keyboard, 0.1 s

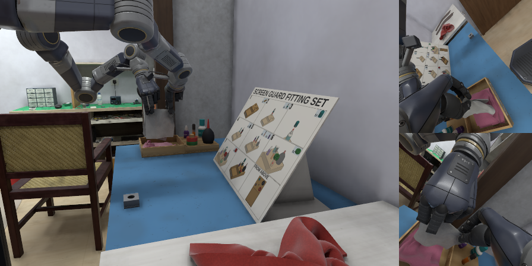R -119 139 1027, -7 95 29, -22 -30 93, 0, tips 15 37 127, 24 50 126, 8 50 127, -10 43 56, -22 42 51. L -205 141 1002, 9 97 22, -44 -16 89, 0, tips 15 -41 122, 23 -56 125, 5 -56 125, -10 -43 56, -22 -42 51. Base. Camera 310, 0 23 97, 100 0 0

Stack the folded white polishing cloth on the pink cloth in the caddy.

R> a5 f4 w17 i1 L> a5 f4 w16 q1
